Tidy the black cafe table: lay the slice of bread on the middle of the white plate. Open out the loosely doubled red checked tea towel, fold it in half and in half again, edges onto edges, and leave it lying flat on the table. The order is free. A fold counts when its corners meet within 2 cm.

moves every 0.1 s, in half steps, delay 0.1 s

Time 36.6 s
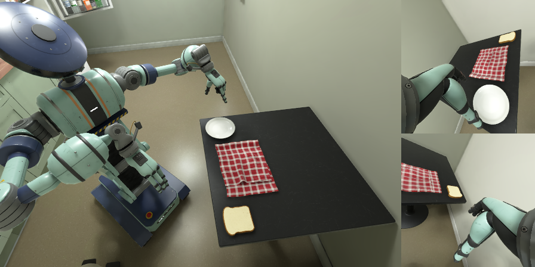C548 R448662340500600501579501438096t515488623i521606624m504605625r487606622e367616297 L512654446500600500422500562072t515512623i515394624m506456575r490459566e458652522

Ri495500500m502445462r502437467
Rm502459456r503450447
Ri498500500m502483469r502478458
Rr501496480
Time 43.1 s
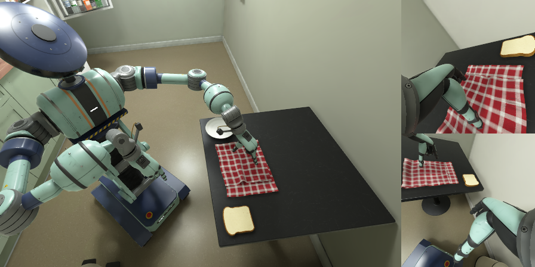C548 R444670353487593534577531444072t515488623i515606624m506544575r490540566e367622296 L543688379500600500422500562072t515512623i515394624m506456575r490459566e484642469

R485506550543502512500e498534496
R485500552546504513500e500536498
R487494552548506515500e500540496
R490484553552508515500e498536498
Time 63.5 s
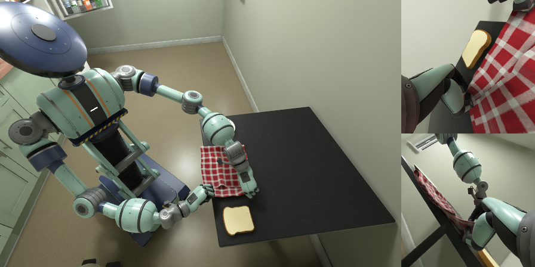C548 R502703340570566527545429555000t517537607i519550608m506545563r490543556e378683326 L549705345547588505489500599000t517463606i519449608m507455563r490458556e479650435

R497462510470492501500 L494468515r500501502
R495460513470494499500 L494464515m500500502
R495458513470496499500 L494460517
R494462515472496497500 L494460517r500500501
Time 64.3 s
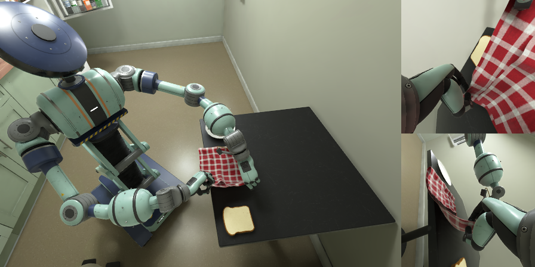C548 R502689343570572504539457581000t517537606i519550608m506545563r490543556e379670315 L548693349546589506488500599000t517463606i520448608m507456566r490458559e482645442

L494496505
hold
hold
R496492504 L496492504
R497474508496500500500 L497472506
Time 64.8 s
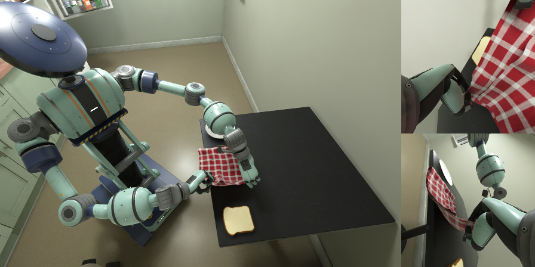C548 R502688343570571503539459583000t517537606i519550608m506545563r490543556e379669315 L548692350546589506488500599000t517463606i520448608m507456566r490458559e482644443

R497448512494498503500 L497448512500500498500
R496422517493496507500 L496422517e503464490
R494402523489496507500 L496402521
R495394525489496507500 L496392523i500504498
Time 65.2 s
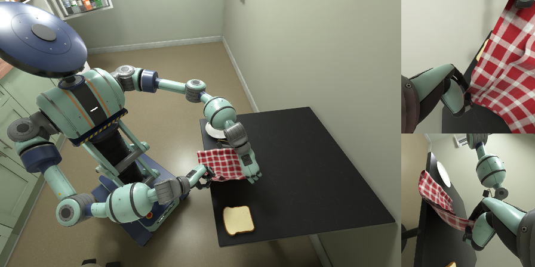C548 R502679345568573501538463585000t517537606i519550608m506545563r490543556e381663313 L549682352547588506488500599000t517463606i520448608m507456566r490458559e483639445

R497392524489496507500e539420506 L496392523502500500500
R497394526489496507500 L499392524
R495392529489496507500 L497392526
R493396533491496507500 L495394531
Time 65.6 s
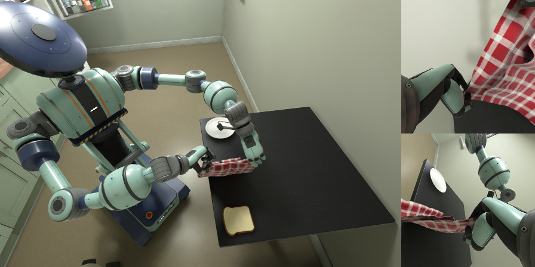C548 R502656350564576497537472589000t517537606i519550608m506545563r490543556e387646311 L549659356547588506488500599000t517463606i519449608m507456566r490458559e484629449

R494394537492496505500 L496394535500500498500
R494396541494496503500 L494396539e493452491
R492398543496496500500 L492398543502500498500
R491402549498496500500e526432537 L493398547502500496500
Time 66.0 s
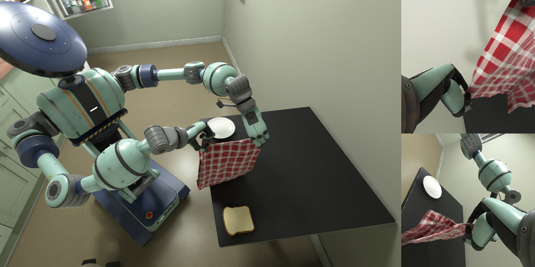C548 R501634357561579494535479591000t517537606i519550608m506545563r490543556e393630316 L548637363547588506488500599000t517463606i519449608m507456566r490458559e484619452

R489402551498496498500e526434541 L491402551
R490404557e523444546 L492406557500500498500
R488408562502498496500e525450548 L490406559500500498500
R488408562504496496500e517442546 L490406559502500496500
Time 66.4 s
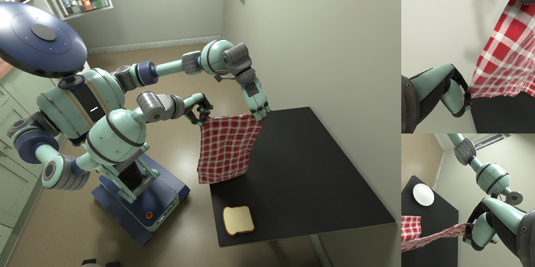C548 R500614367562578495533480592000t517537606i519550608m506545563r490543556e396615322 L547616373549587506488500599000t517463606i519449608m507456566r490458559e482609457

R488408560504496496500e505428546 L490408561
R488408562504496496500e497418551 L490410561502500496500
R486410562502498496500e496422557 L488410562
R487410566501498494500e497428565 L489412564
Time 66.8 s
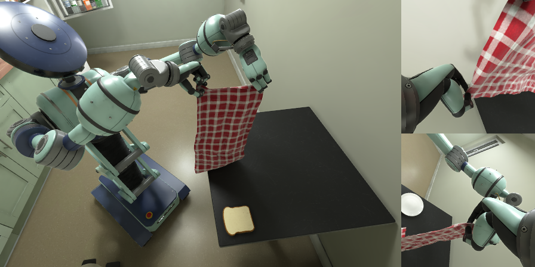C548 R499594380564577498530477593000t517537606i519550608m506545563r490543556e396599331 L545596386551586506488500599000t517463606i519449608m507456566r490458559e480600461

R485416568503496494500e497436571 L487416568500498498500
R485422572504496496500e498444579 L487422572
R486430576504498496500e501456582 L488430574500500500500
R486444574502498496500e504472576 L487446572500500504500
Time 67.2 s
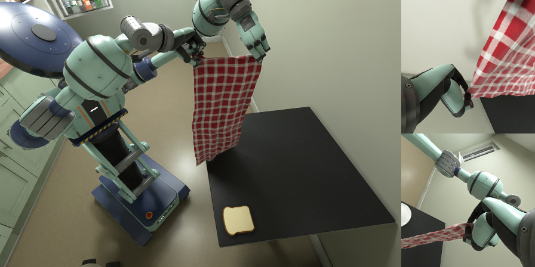C548 R497576394566575501527475593000t517537606i519550608m506545563r490543556e393582345 L543578400552585506488500599000t517463606i519449608m507456566r490458559e475591464

R485462566502498496500e510490561 L489462566
R488476554502498496500e513502545 L490474555500500504500
R490486541502498496500e514508533 L492486543500500504500
R493494525 L494494523
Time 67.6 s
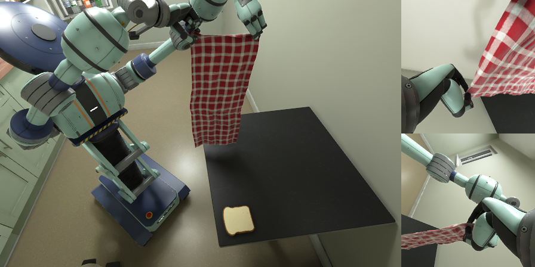C548 R495567409568573503525473593000t517537606i519550608m506545563r490543556e392575357 L542569414550586506488500599000t517463606i519449608m507456566r490458559e472585467

L495500509
hold
L494500501
hold
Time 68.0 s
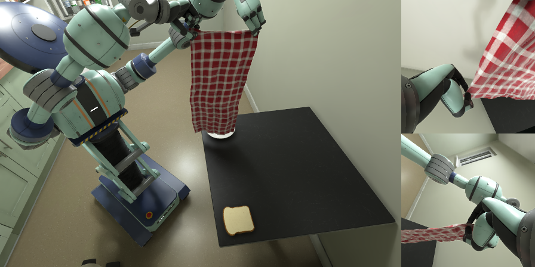C548 R495566412569572504524472593000t517537606i519550608m506545563r490543556e392575359 L541568417549587506488500599000t517463606i519449608m507456566r490458559e472585468

hold
R492500503
L494502501
hold
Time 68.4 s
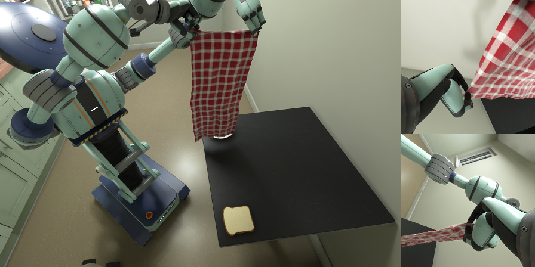C548 R495566412569572504524472593000t517537606i519550608m506545563r490543556e392575359 L541568417549587506488500599000t517463606i519449608m507456566r490458559e472585468

L494502503
hold
hold
hold
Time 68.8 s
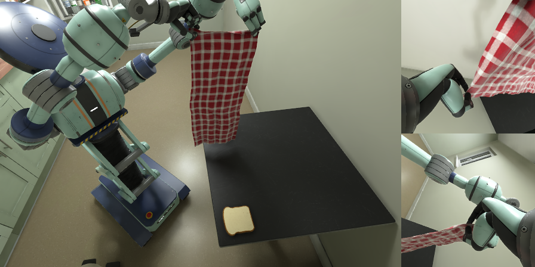C548 R495566412569572504524472593000t517537606i519550608m506545563r490543556e392575359 L541568417549587506488500599000t517463606i519449608m507456566r490458559e472585468

hold
hold
hold
hold
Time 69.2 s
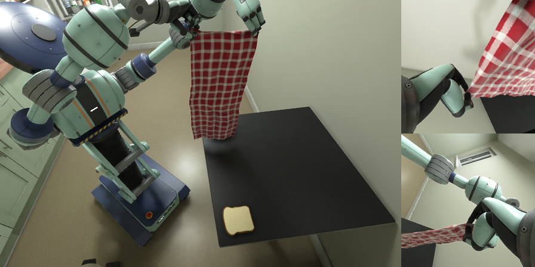C548 R495566412569572504524472593000t517537606i519550608m506545563r490543556e392575359 L541568417549587506488500599000t517463606i519449608m507456566r490458559e472585468

hold
hold
hold
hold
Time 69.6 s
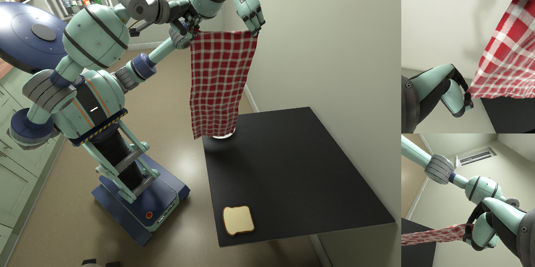C548 R495566412569572504524472593000t517537606i519550608m506545563r490543556e392575359 L541568417549587506488500599000t517463606i519449608m507456566r490458559e472585468

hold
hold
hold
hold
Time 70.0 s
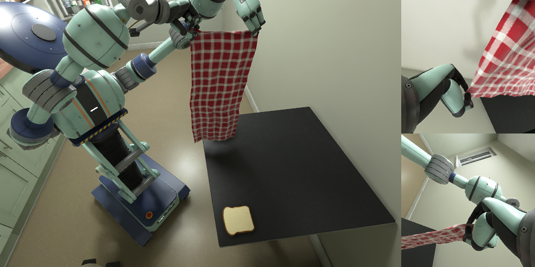C548 R495566412569572504524472593000t517537606i519550608m506545563r490543556e392575359 L541568417549587506488500599000t517463606i519449608m507456566r490458559e472585468

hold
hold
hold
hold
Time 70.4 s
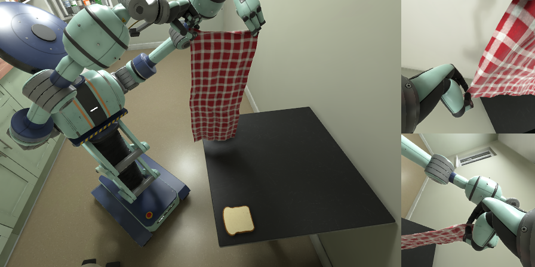C548 R495566412569572504524472593000t517537606i519550608m506545563r490543556e392575359 L541568417549587506488500599000t517463606i519449608m507456566r490458559e472585468

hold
R494502499 L494502499
R494512483498502504500 L496510484500500502500
R496524462495506509500 L498522466498500504500
